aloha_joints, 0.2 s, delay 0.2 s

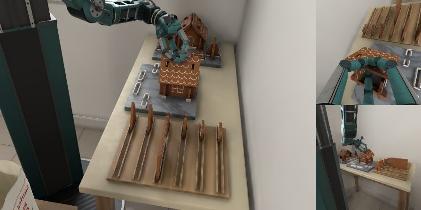R joints -111 30 49 -84 -89 -103, 132 461 162, 74 -1 -67, -57 -54 -62, 3, tips 0 -7 150, 6 4 149, -13 8 152. Torso joints 756. Base. Camera 823 -107 658, -64 45 -62, 54 84 5
[-1.930, 0.530, 0.860, -1.459, -1.560, -1.806, 0.02, 0.000, -0.007, 0.150, 0.006, 0.004, 0.149, -0.013, 0.008, 0.152, 0.756, 0.000, 0.000, 0.000]

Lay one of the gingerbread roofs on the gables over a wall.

[-1.927, 0.582, 0.728, -1.453, -1.563, -1.743, 0.00, 0.000, 0.005, 0.143, -0.008, -0.005, 0.138, 0.008, -0.005, 0.138, 0.756, 0.000, 0.000, 0.000]
